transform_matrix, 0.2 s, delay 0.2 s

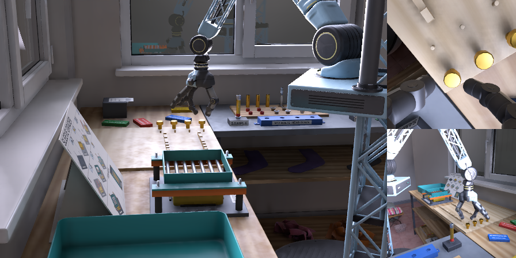R 629 -155 92, -1 0 -100, 99 -13 -1, 36, tips 0 -34 175, 30 123 158, 0 26 177, -30 123 159. Base. Camera -197 1828 627, 38 -88 -28, -92 -40 0
matrix: 0.129 0.992 -0.008 0.629 0.992 -0.129 0.004 -0.155 0.003 -0.008 -1.000 0.092; gripper: 0.036; thumb: 0.000 -0.034 0.175; index: 0.030 0.123 0.158; middle: 0.000 0.026 0.177; ring: -0.030 0.123 0.159
base: 0.000 0.000 0.000

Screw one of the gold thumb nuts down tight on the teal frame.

matrix: 0.129 0.992 -0.001 0.631 0.992 -0.129 -0.003 -0.159 -0.003 -0.001 -1.000 0.087; gripper: 0.040; thumb: 0.000 -0.034 0.176; index: 0.030 0.125 0.157; middle: 0.000 0.029 0.178; ring: -0.030 0.125 0.157
